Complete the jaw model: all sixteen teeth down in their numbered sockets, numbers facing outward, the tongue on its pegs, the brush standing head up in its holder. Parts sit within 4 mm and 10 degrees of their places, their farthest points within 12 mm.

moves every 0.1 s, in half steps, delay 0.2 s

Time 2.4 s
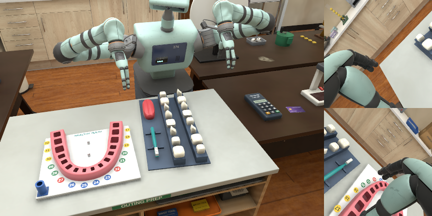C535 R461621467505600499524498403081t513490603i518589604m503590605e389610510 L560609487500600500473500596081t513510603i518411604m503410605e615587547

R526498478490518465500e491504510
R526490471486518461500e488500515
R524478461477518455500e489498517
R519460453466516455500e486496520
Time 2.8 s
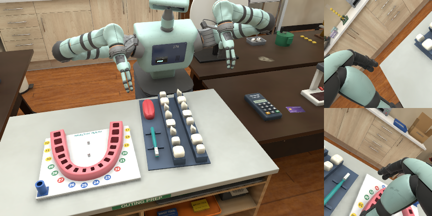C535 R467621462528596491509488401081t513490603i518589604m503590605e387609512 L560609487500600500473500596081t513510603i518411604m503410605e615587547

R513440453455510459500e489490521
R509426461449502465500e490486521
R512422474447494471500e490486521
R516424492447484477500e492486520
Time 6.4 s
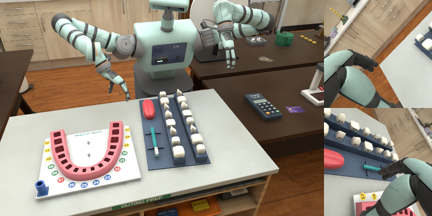C535 R451643477500600500586500449081t513490603i518589604m503590605e381588541 L560609487500600500473500596081t513510603i518411604m503410605e615587547

L546498532
L570498545
L591496556
L602496563
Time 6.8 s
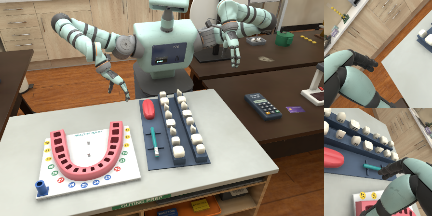C535 R450643477500600500586500449081t513490603i518589604m503590605e381588541 L567609492500600500473500596081t513510603i518411604m503410605e619588553

L604498564
L604498564
L604496564
L602496565
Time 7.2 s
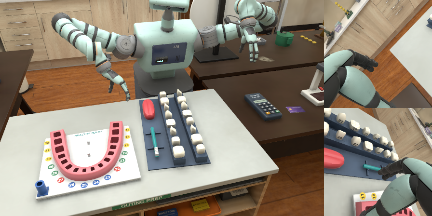C535 R451643477500600500586500449081t513490603i518589604m503590605e381588541 L590609505500600500473500596081t513510603i518411604m503410605e629593576

L602496563
L596496559
L581498551
L559498538
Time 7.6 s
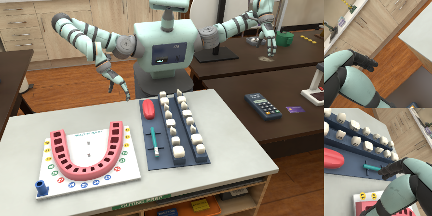C535 R451643477500600500586500449081t513490603i518589604m503590605e381588541 L612609519499600500473500596081t513510603i518411604m503410605e629594604

L534498522
L514498510
hold
hold
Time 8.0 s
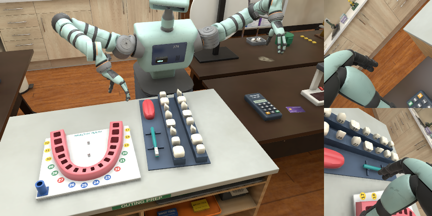C535 R451643477500600500586500449081t513490603i518589604m503590605e381588541 L624609526500600500473500596081t513510603i518411604m503410605e625593616

hold
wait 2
L499494503
R496498501
hold
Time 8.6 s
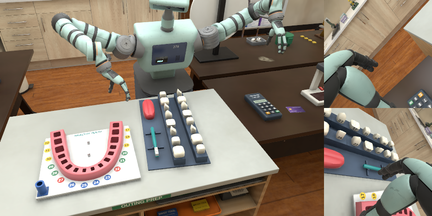C535 R451643477500600500586500449081t513490603i518589604m503590605e381588541 L624609526500600500473500596081t513510603i518411604m503410605e624593617

hold
hold
R505498502t500505501i500495501m500495500
R513498502502496499500t500510501i500490501m500489500
R532498501506486498500t500511501i500488501m500488500
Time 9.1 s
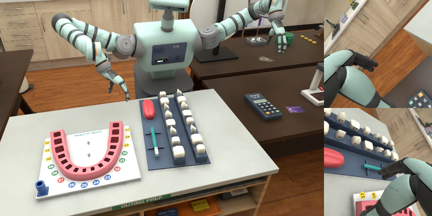C535 R450643477500600500586500449081t513490603i518589604m503590605e381588541 L624609526500600500473500596081t513510603i518411604m503410605e624593617

R555498499511478494500t500513500i500488500m500488500
R578498497514470493500t500512500i500489500m500488500
R597498497516462492500t500505500i500499500m500496500e539616367
R609502496519460493500t500510500i500494500m500496500e574598364
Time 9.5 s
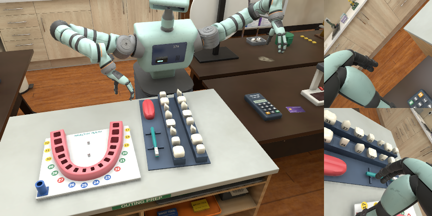C535 R458643477501600505590501457063t513501605i518576606m503577605e381596531 L624609526500600500473500596081t513510603i518411604m503410605e625593617

R616508498521458494500t500502500i500498500m500498500e597576375
R615524501522458496500t500504500i500496500m500495500
R606542499518460498500t500506499i500496499m500497499
R589552499515468499500t501520496i500487498m500493499
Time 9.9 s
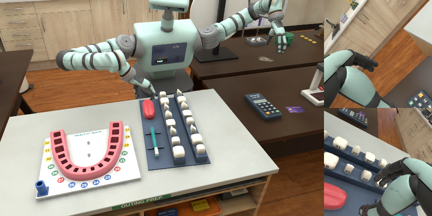C535 R481645476502598520599501486046t513511605i518569606m504570605e395618502 L624609526500600500473500596081t513510603i518411604m503410605e624593616

R566554501513476500500t500504500i500497500m500498500
R539538501508484499500t500494501i500502501m500500501
R515520501i500506501
R503506503499498498500
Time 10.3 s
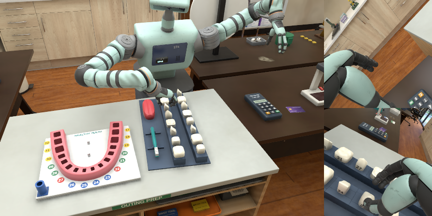C535 R502655476495594533599501512027t513523603i518561605m504565605e417628488 L624609526500600500473500596081t513510603i518411604m503410605e624593617

hold
hold
R498498501
hold
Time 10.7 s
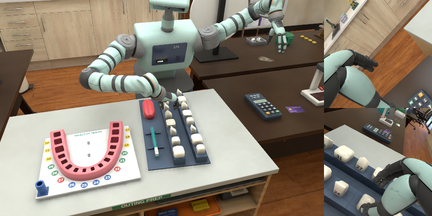C535 R504658476494594534599500516041t513512605i518566606m504566606e419629487 L624609526500600500473500596081t513510603i518411604m503410605e624593617

hold
hold
R498496501
hold
R498498501
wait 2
R498510501
R498526501t500504500i500497500m500497500
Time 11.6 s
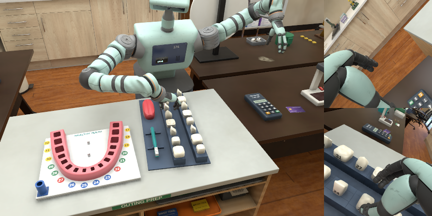C535 R504658476494594534599500516042t513512605i518566606m504566606e419629487 L624609526500600500473500596081t513510603i518411604m503410605e624593617

R496536501t500507500i500495500m500494500
R496538501i500494500
R499530503t500506500i500494500m500494500
R499518503t500505500i500494500m500494500
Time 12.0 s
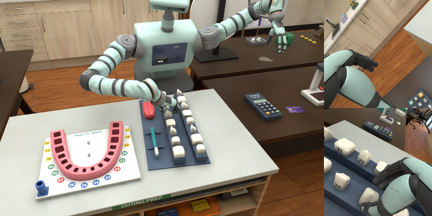C535 R504665476494594534599500516034t513516605i518563606m504562606e419632487 L624609526500600500473500596081t513510603i518411604m503410605e624593617

R499508503t500505500i500494500m500494500
Rt500501499i500498499m500499499
Rt500507498i500495499m500498499
Rt501514496i500492498m500496498
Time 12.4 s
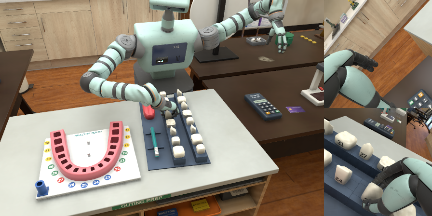C535 R504669476494594534599500516026t513519605i518558606m504557606e419634488 L624609526500600500473500596081t513510603i518411604m503410605e624593617

R498498501t501518495i500490497m500495498
hold
R498496501i499489497m500494498
R499488503
R499474503
R498446501
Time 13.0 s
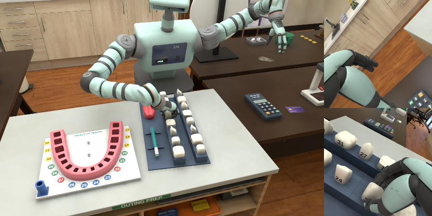C535 R504669476494594534599500516024t513521604i518557605m503557605e419634488 L624609526500600500473500596081t513510603i518411604m503410605e624593617

R496420501
R491414505500492500500
R481424507500480500500
R464450507500462500500
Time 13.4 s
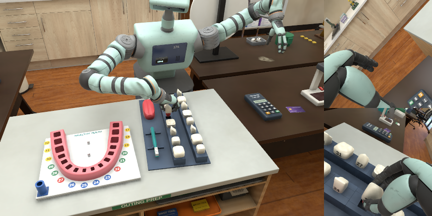C535 R504658476494594534599500516024t513521604i518557605m503557605e419629487 L624609526500600500473500596081t513510603i518411604m503410605e624593617

R448476504500446500500
R434492499500432500500
R420496491500424500500
R416498480500422500500
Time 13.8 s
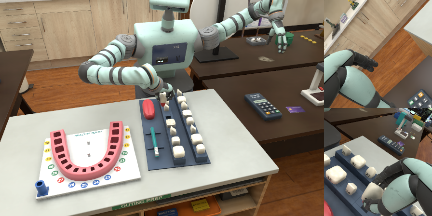C535 R496647476486594531591500542024t513521604i518557605m503557605e421621486 L624609526500600500473500596081t513510603i518411604m503410605e624593617

R414498470499422503500
R415498459499422503500
R417498447499422503500
R421498435499422503500
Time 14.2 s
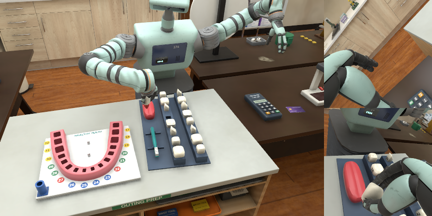C535 R478647471472594518553500585024t513521604i518557605m503557605e423610486 L624609526500600500473500596081t513510603i518411604m503410605e624593617

R424498426499422503500
R428496413499422503500
R435494404497422503500
R446494398496420501500
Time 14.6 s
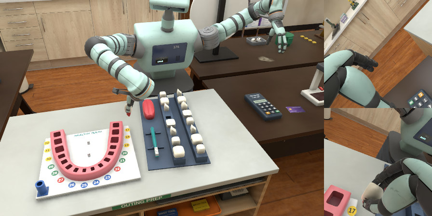C535 R461647456467594499497500600024t513521604i518557605m503557605e433593487 L624609526500600500473500596081t513510603i518411604m503410605e624593617

R455496393496420501500
R466498389497422503500
R475498390497424503500
R487502405497434503500
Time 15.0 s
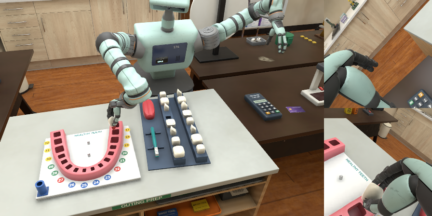C535 R449647433474594480442501581024t513521604i518557605m503557605e444591487 L624609526500600500473500596081t513510603i518411604m503410605e624593617

R495512429496450501500
R498530458496468501500
R497544480498484501500 L497496503
R497538492
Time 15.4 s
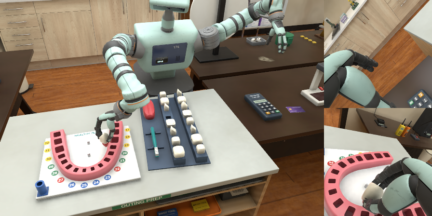C535 R447648412485594470411500546024t513521604i518557605m503557605e449598484 L624609526500600500473500596081t513510603i518411604m503410605e624593617

R498524501498498501500
R497510503
hold
hold
